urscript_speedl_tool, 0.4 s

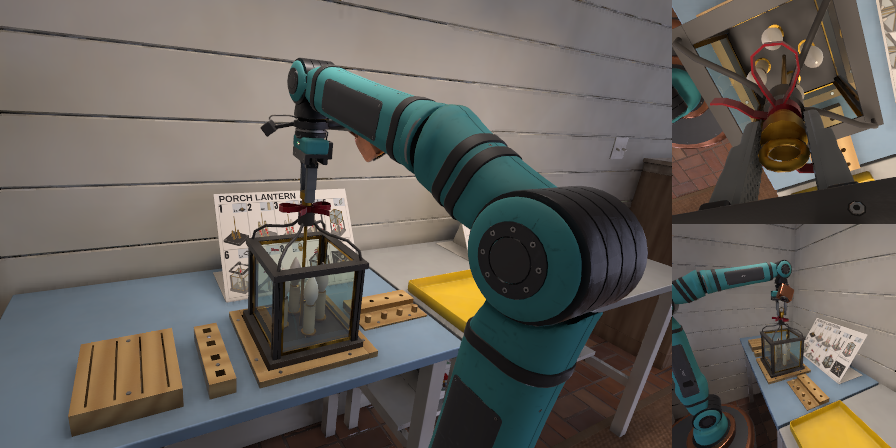R -46 204 804, 0 100 0, -31 0 95, 31. Base. Camera 555, 2 31 95, 100 -7 0

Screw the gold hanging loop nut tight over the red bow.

speedl(in_tool([-0.001, 0.000, 0.000, 0.00, 0.00, 1.83]), a=5)
rq_move(201)
set_base([0.000, 0.000, 0.000])
